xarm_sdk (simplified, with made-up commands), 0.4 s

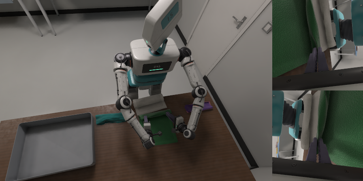R 388 -95 844, -82 17 -55, 56 0 -83, 6. L 384 97 844, -82 -18 -54, -55 0 83, 4. Base. Camera 718 -305 1888, -49 15 -86, 19 98 6
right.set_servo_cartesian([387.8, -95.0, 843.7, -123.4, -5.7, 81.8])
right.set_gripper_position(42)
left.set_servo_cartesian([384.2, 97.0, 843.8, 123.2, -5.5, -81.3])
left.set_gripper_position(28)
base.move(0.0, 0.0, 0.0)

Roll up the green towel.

right.set_servo_cartesian([407.2, -95.4, 835.1, -123.6, -6.4, 80.7])
right.set_gripper_position(35)
left.set_servo_cartesian([403.4, 96.8, 835.6, 123.9, -6.2, -80.1])
left.set_gripper_position(14)
